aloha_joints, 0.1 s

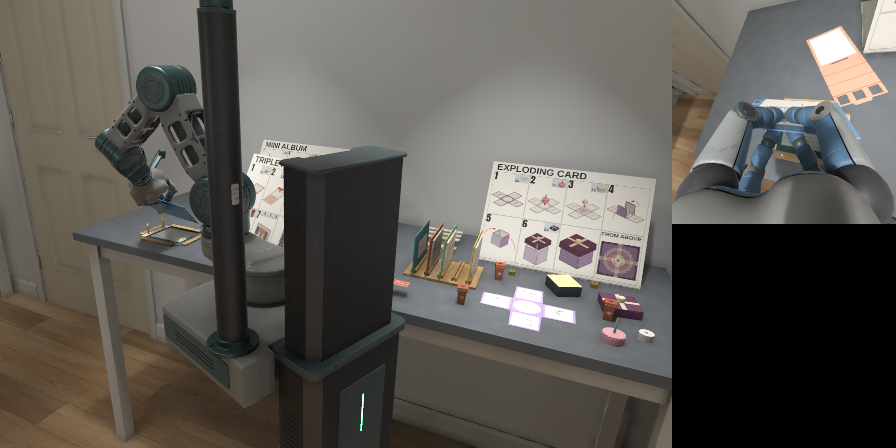R joints 4 -28 21 121 47 11 -156, 676 -73 120, 53 -55 -65, -71 13 -69, 11, tips 0 -15 158, 16 0 157, 0 15 158, -16 0 158. Torso joints 584. Base. Camera -679 553 557, 66 -68 -33, -71 -70 3
[0.061, -0.482, 0.375, 2.113, 0.816, 0.190, -2.715, 0.07, 0.000, -0.015, 0.158, 0.016, 0.000, 0.157, 0.000, 0.015, 0.158, -0.016, 0.000, 0.158, 0.584, 0.000, 0.000, 0.000]

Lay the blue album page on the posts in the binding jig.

[0.063, -0.481, 0.420, 2.122, 0.808, 0.151, -2.676, 0.00, 0.000, -0.013, 0.157, 0.012, 0.000, 0.156, 0.001, 0.012, 0.156, -0.013, 0.000, 0.156, 0.584, 0.000, 0.000, 0.000]
